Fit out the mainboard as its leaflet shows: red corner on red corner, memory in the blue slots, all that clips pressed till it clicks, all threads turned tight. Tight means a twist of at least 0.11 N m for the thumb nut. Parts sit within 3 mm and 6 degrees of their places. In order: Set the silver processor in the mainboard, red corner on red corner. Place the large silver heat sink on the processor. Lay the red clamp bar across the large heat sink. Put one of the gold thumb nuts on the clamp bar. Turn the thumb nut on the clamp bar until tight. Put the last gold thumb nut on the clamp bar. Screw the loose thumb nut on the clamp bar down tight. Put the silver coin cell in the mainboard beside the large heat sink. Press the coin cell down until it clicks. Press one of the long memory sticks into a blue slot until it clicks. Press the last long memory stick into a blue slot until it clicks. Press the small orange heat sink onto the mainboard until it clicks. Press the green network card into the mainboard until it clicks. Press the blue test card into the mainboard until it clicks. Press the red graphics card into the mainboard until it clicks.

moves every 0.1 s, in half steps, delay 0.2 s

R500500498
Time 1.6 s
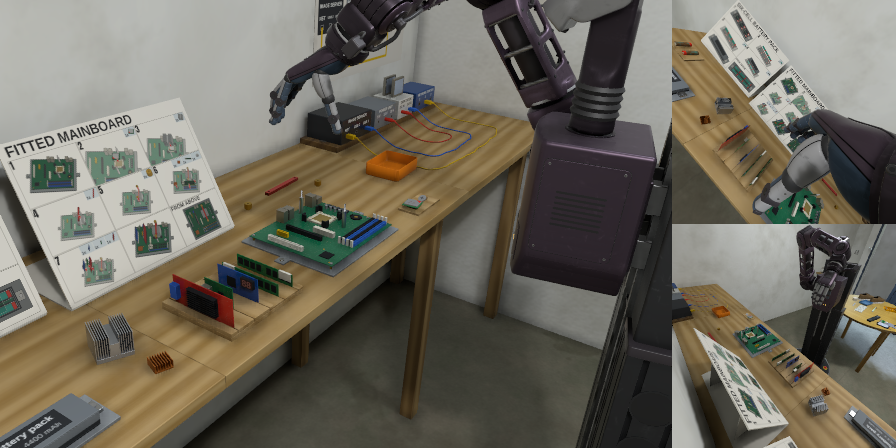C526 R493571479500600500407500536081t513490603i518589604m503590605r489590602l476588586e563519519

hold
R502504498494502497500
R507510495487502493500
R511516494478504490500e496506522
R516522493468508484500e497508528
R520526490461512480500e495512538
R523526486451514477500e493518550
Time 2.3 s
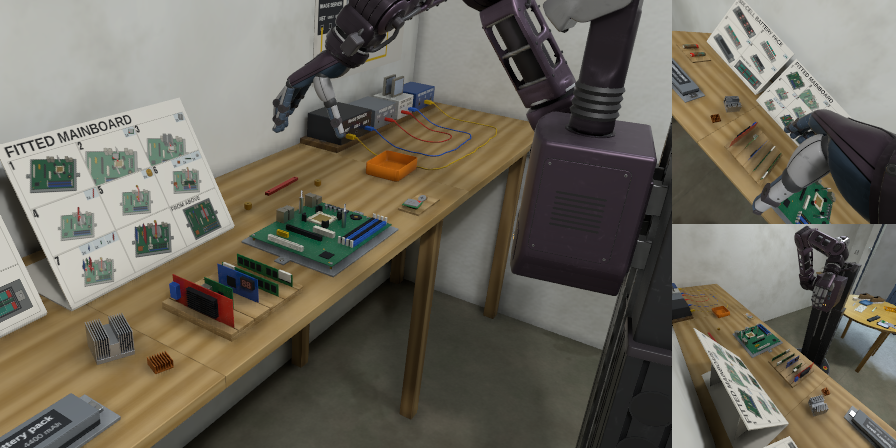C526 R496574477507599485408512538081t513490603i518589604m503590605r489590602l476588586e562520523

R526522482442518471500e491524557
R528516481435522465500e492530564
R528510481428528462500e495536572
R525500484421536457500e498544577
R520488492415542452500e501552582
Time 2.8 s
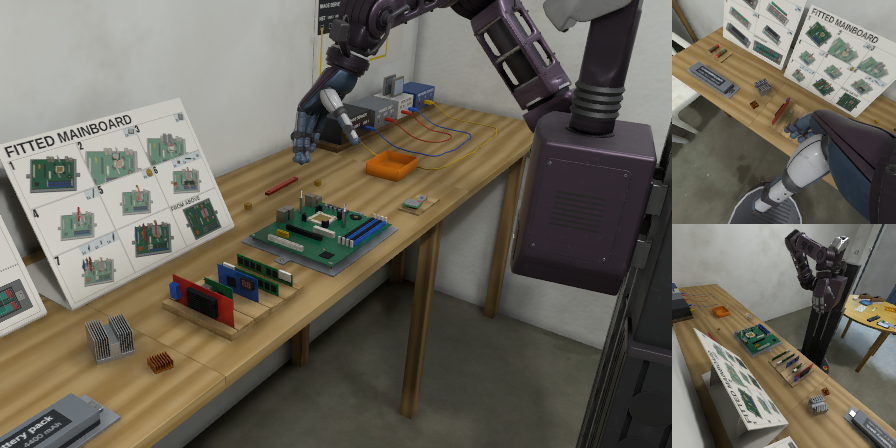C526 R503578471524568430428560534081t513490603i518589604m503590605r489590602l476588586e560527538

R510478502413548445500e506558585
R497470516409554440500e510564585
R484468534407560434500e518572587
R471472558406566425500e527580586
R460486582408570418500e535584582
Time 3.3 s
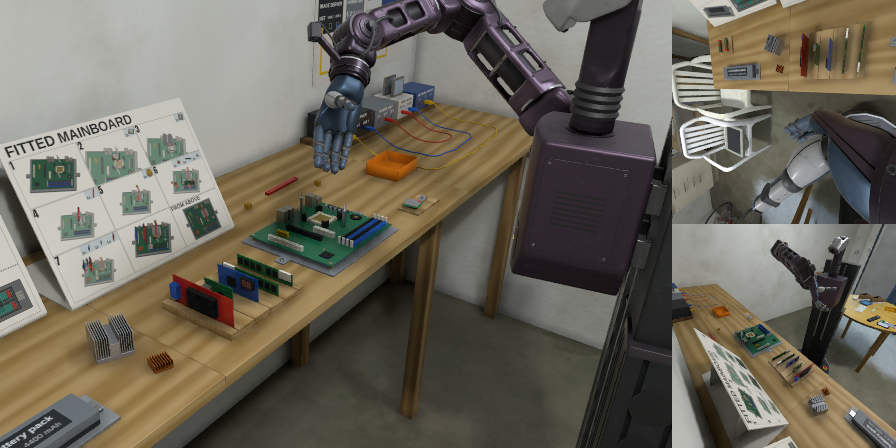C526 R503570473501497400473596496081t513490603i518589604m503590605r489590602l476588586e563541559

R454506605409572412500e546586578
R454534626408574403500e556588572
R462566639409574398500e567588565
R479598645412574394500e575584555
R504628641413572390500e585580546
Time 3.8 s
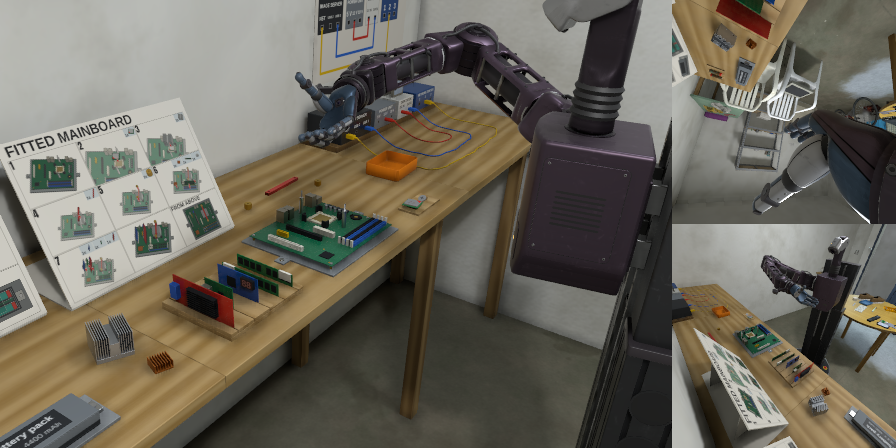C526 R489574503423462450518563424081t513490603i518589604m503590605r489590602l476588586e575563578

R534648633410570381500
R557646621402570374500
R578626614394578372500
R597598622416578395500
R613576625456564429500
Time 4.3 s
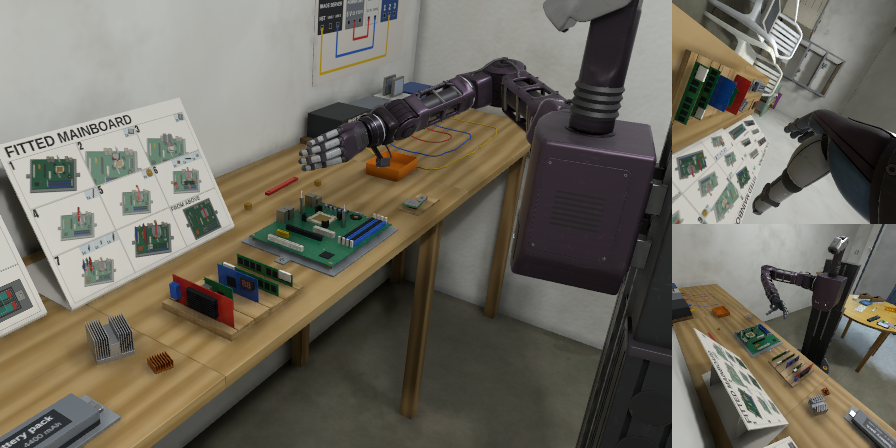C526 R501614543420559511468473409081t513490603i518589604m503590605r489590602l476588586e598579587

R624562619483548450500
R633556602492538458500
R639550581491532460500
R643544559491526462500e618520455
R641536541489520463500
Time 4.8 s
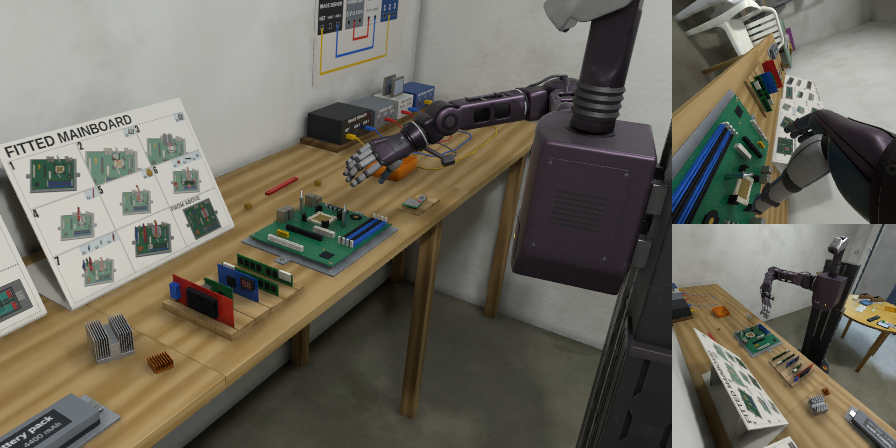C526 R532629568456587522428481433081t513490603i518589604m503590605r489590602l476588586e632586582

R636528523486516467500
R626518509485512471500
R616512499486510475500
R605508491486508477500
R594504485487506481500e558502442
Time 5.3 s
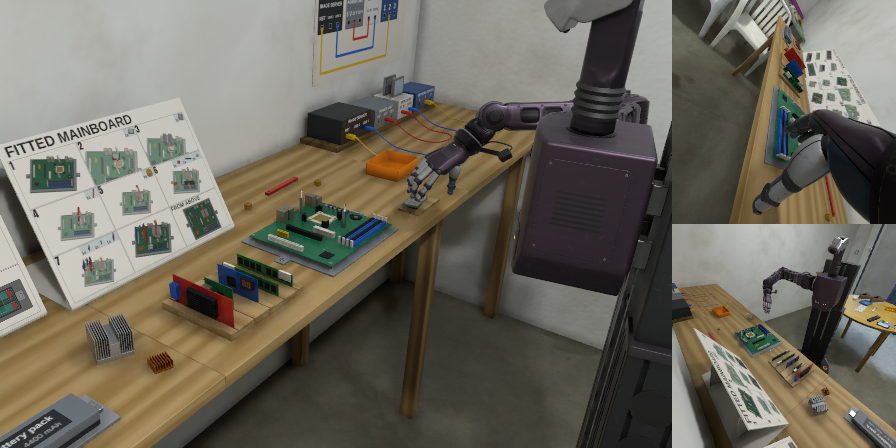C526 R567636573484598514416494446081t513490603i518589604m503590605r489590602l476588586e656587567

R581500483489504484500
R568498482488502488500
R554496484490500490500
R541496485493500493500
R531496487495500495500
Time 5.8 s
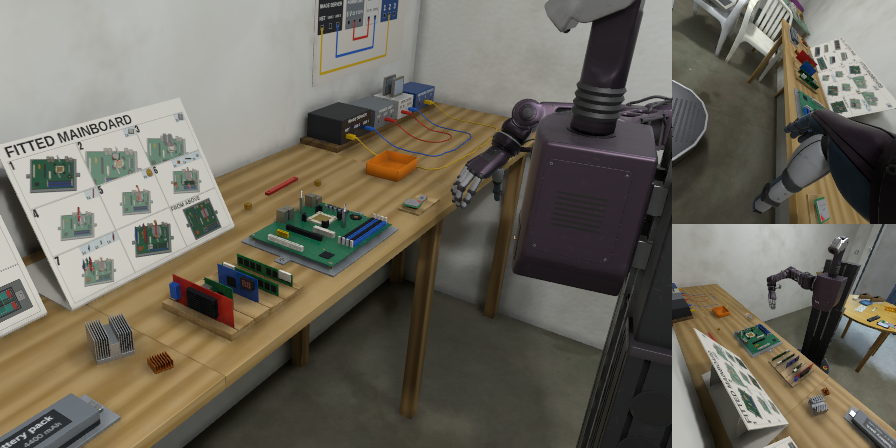C526 R589637568497600503413499450081t513490603i518589604m503590605r489590602l476588586e668586554

R518498491496500497500
R507498495498500498500
hold
hold
hold
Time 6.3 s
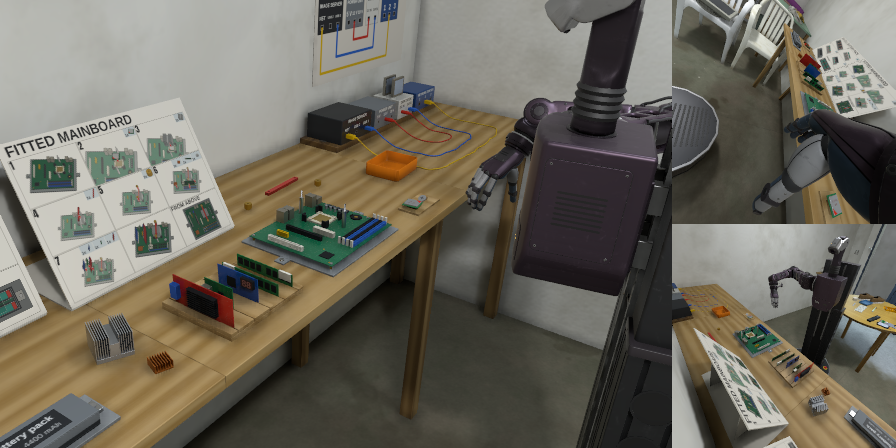C526 R594636566500600500413500450081t513490603i518589604m503590605r489590602l476588586e671585551

hold
hold
R496500499
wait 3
Rm500499500
Ri498500500m500487500r500493501l500499501
Ri497500500m500460488r500468497l501483506
Ri496500500m501454471r501447476l505456499
Ri497500500m502465461r502455458l506447476
Rm502485469r501477461l504465460
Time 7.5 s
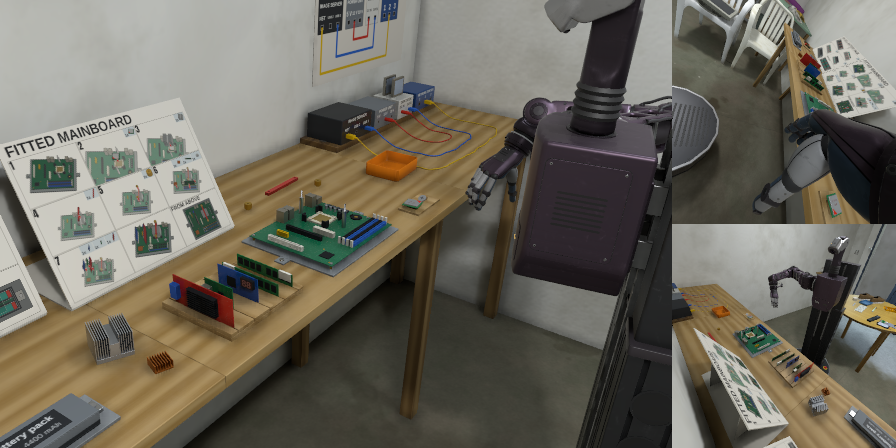C526 R593636566500600500413500450073t513490603i515589604m503561600r490568602l477577590e671585551

Rl501488468
Rr500500491l500500485
Rr500500496l501500498
Rl501500498 B499498503
Rl500501498 B497493510
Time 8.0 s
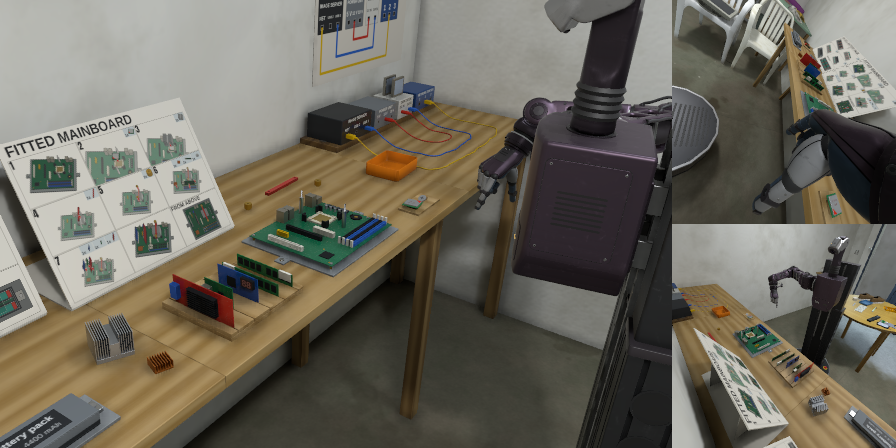C526 R593636566500600500413500450061t513489603i513588604m505537563r491534557l482532552e671585551

Rr500500499l500501498 B493484521
B490475533
R500500502 B487466545
B484459555
B482453563
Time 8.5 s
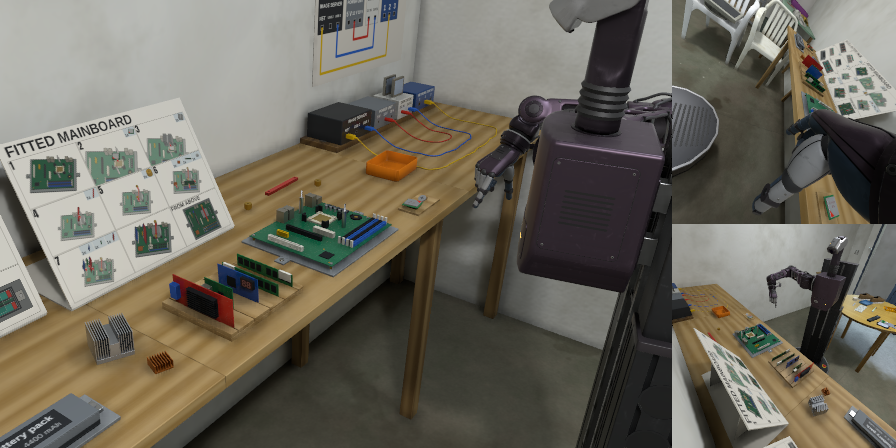C526 R592636571500600500417500444061t513489603i513588604m505537563r491533556l482533550e669586564

B481447571
B480442577
B479439580
B478438582
B477437584
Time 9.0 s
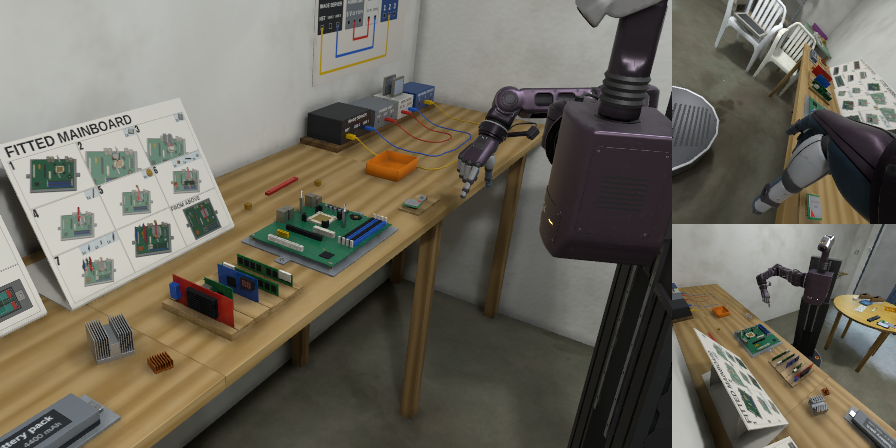C526 R584636587500600500433500426061t513489603i513588604m505537563r491533556l482533550e660585600

B478439582
B479441579
B480444575
B481448568
B484455559
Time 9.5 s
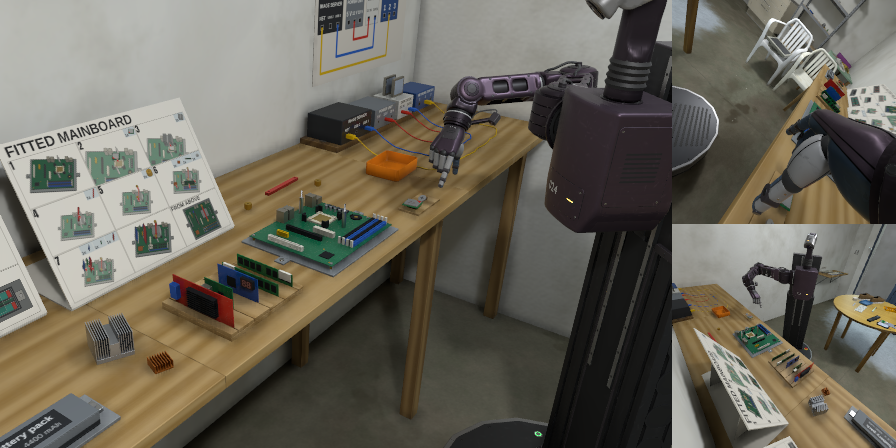C526 R568636603500600500460500408061t513489603i513588604m505537563r491533556l482533550e639585636

B486463550
B488471540
B491479528
B495488517
hold
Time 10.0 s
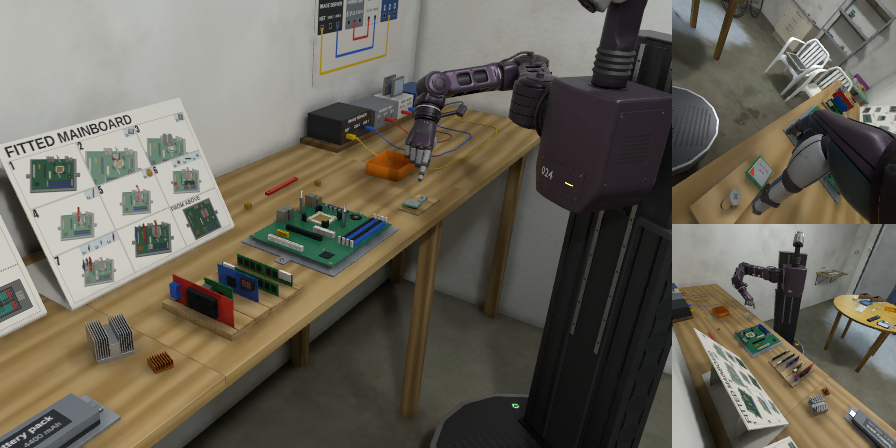C526 R558636609500600500475500403061t513489603i513588604m505537563r491533556l482533550e623585654

hold
hold
hold
hold
hold
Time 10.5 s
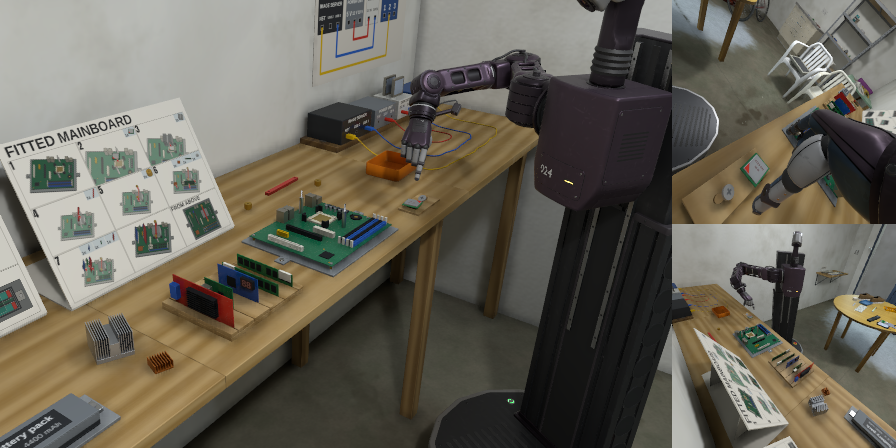C526 R557636609500600500477500403061t513489603i513588604m505537563r491533556l482533550e622585655

hold
R499506496500478500500t500503501i500496501
R497512495500456500500t500509500i499490498
R495514495500444500500t500511496i500488493e437484509
R495514495500442500500t500512492i500490489
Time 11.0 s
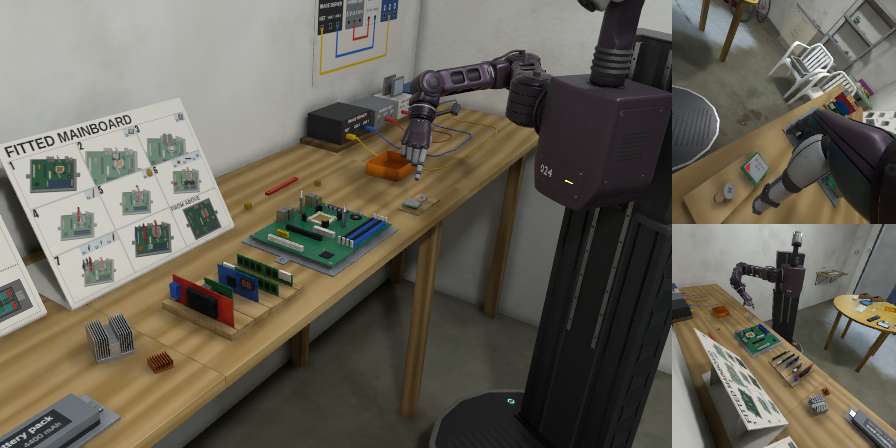C526 R557637609500600500487500401057t513491604i513585605m505537563r491533556l482533550e618586655

R497516495502442500500t500511487i500493488e429452501
R497516495502442500500t500510497i500495499m500500499r500500499l500500499e420446495
R495516493500442498500t500501498i500498497m499500500r501500500l501500500e424456494
R495516493500440500500t500502499i500498499e428474491
R495516495500440500500t500510498i501489496m500500498r500501498l500500499e427478486
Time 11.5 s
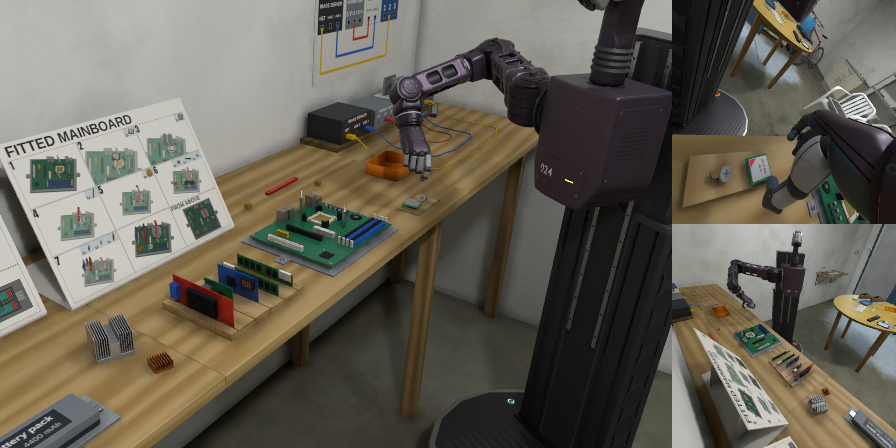C526 R556641608500600500537500407031t513509595i513570595m505537562r491533555l482533550e600576655

R497518495502440500500t500501496i500500498m501500500r499500500l499500500e434484485
R497520493502442500500t500504498i501496497m501500499r500500499l500500499e438494484
R497522493500444500500t500495497i500506499m500500501r500500501l500500501e440504483
R497532495500454500500e448512484
R499538496500468500500i499504501e463516489
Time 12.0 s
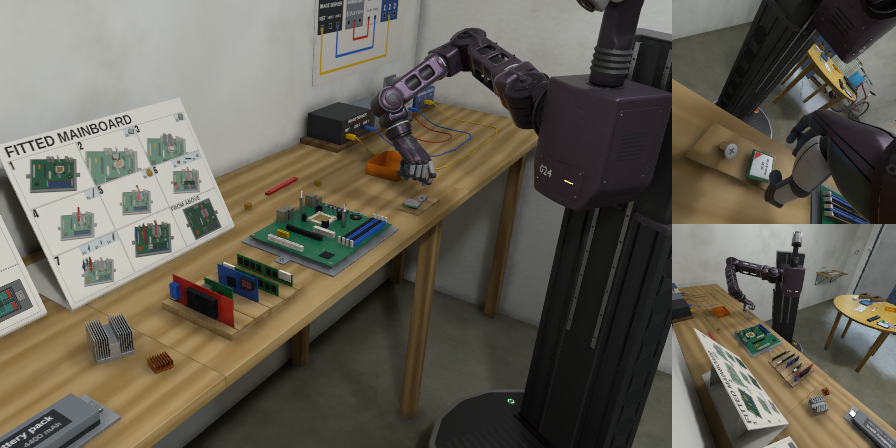C526 R555646607500600500579500438025t513513592i514565590m506537561r492534555l482533549e583573652

R500526498502484500500i499502501e481512494
R500510498502494500500e494506499
Re498500500
R500500498500500500500
hold
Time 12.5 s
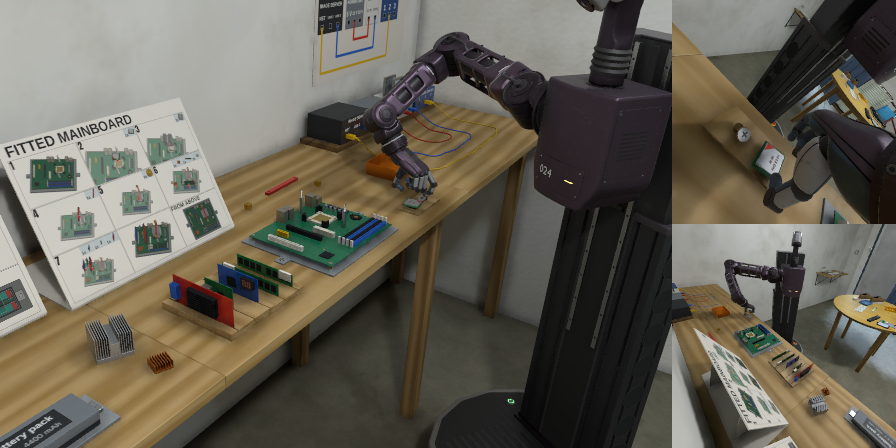C526 R555652607500600500590500455031t513510591i513570592m505537562r492534555l482533550e577576650

hold
R501516496
R503532496
R503536496
R502526498
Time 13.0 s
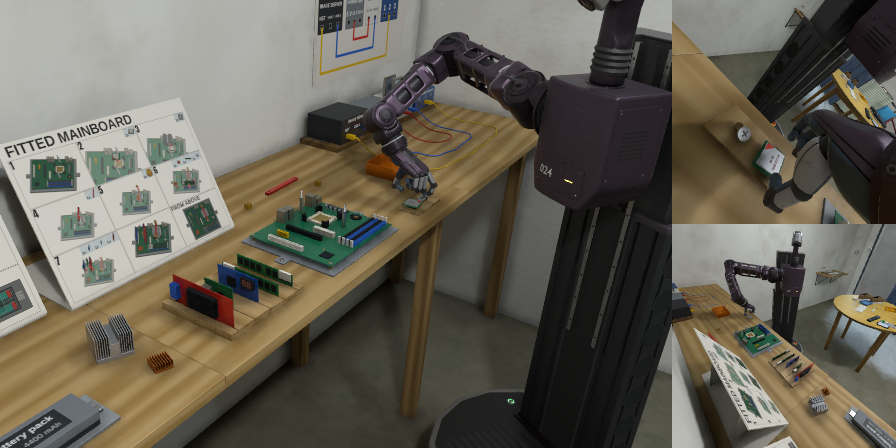C526 R555654607500600500589500455031t513510591i513570592m505537562r492534555l482533550e576577649

R500514498
hold
R500500498
hold
hold
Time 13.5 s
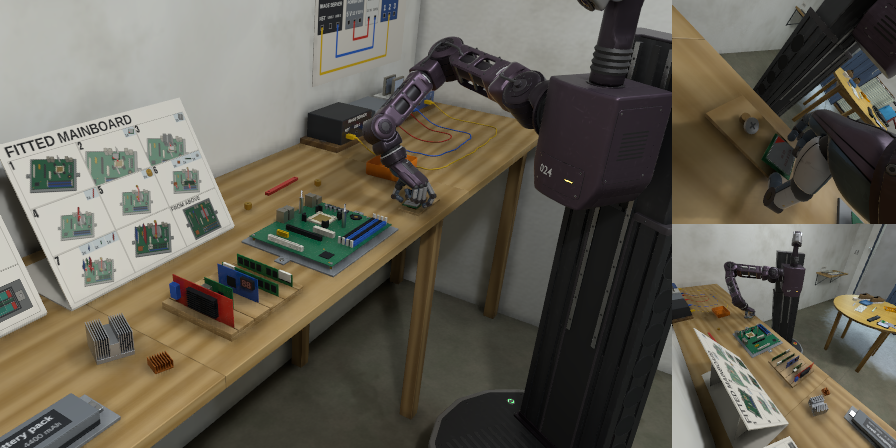C526 R555659607500600500589500455031t513510591i513570592m505537562r492534555l482533550e575579649

hold
Rt500504500i501495500
Rt500505500
Ri501495500
Rt501504500i501495500
Ri501495500
Ri500499500
Rt500501499i500497498l501500499
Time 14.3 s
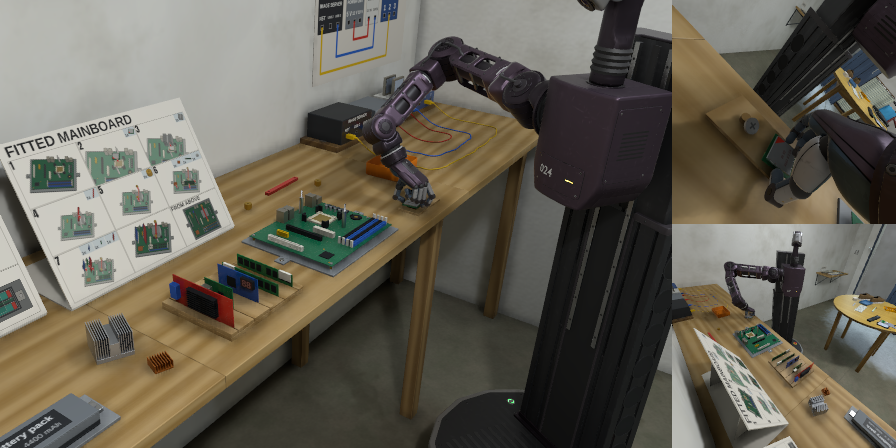C526 R555659607500600500589500455022t514515591i514563592m505537562r492534555l482533550e575579649

Rt499502499i500496498m500500498r500500498l501500498
Rt500503499i501495499m500500497
Rt500504499r500500497l500500498
R500498498m500500498
R500492498i500495499r500501498l500501498
R500482498m500500499
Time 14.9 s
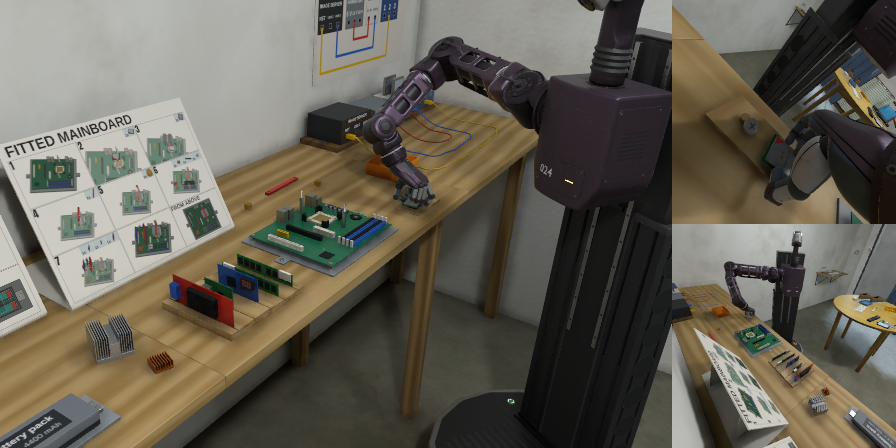C526 R555658607500600500589500455021t513516590i514562591m505537559r492534552l482533548e575578649

R500472498
R500466498
R500476498
R500490498
hold
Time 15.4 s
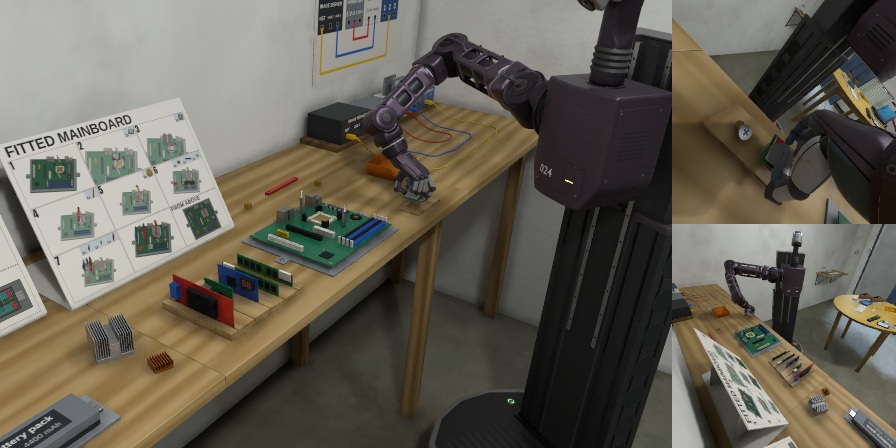C526 R555652607500600500589500455021t514516590i514562592m505537558r492535551l482534546e577576650

hold
R480494488500518500500
R460490476500536500500
R447488470500546500500
R447490470500548500500
R446488472500548500500
